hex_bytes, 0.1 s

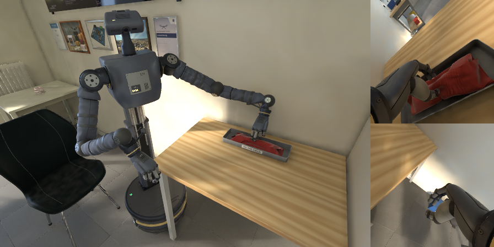R -182 615 571, 0 100 0, 84 0 -54, 20, tips 15 29 124, 24 64 125, 7 65 125, -10 40 66, -21 39 59. L 382 667 903, 5 100 8, 58 -9 81, 33, tips 15 -23 125, 24 -71 126, 6 -71 125, -10 -40 66, -21 -39 59. Base. Camera 734, -3 52 85, 100 6 0

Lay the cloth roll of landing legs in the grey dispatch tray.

800800800800800800C9B8008008008008008008008008008008008008008008007F876275181D805773895800800800800800800800800800800800800800800800800800800
